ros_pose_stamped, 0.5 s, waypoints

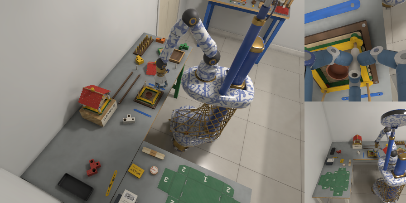R 386 117 82, 0 -2 -100, -51 86 -2, 9, tips 0 -13 132, 11 6 132, -11 5 131. Base. Camera 296 1075 1183, 9 -59 -80, -98 -18 3
pose: {position: {x: 0.3861, y: 0.1174, z: 0.0820}, orientation: {x: 0.262, y: -0.965, z: 0.011, w: 0.002}}
gripper: {position: 0.0085}
thumb: {thumb_x: 0.0000, thumb_y: -0.0126, thumb_z: 0.1317}
index: {index_x: 0.0108, index_y: 0.0056, index_z: 0.1315}
middle: {middle_x: -0.0108, middle_y: 0.0053, middle_z: 0.1312}
base: {forward: 0.0000, left: 0.0000, turn_left: 0.000}

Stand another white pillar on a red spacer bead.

pose: {position: {x: 0.3862, y: 0.1174, z: 0.0555}, orientation: {x: 0.261, y: -0.965, z: 0.011, w: 0.001}}
gripper: {position: 0.0000}
thumb: {thumb_x: 0.0000, thumb_y: -0.0103, thumb_z: 0.1302}
index: {index_x: 0.0077, index_y: 0.0039, index_z: 0.1295}
middle: {middle_x: -0.0083, middle_y: 0.0029, middle_z: 0.1292}
base: {forward: -0.0001, left: 0.0001, turn_left: 0.000}
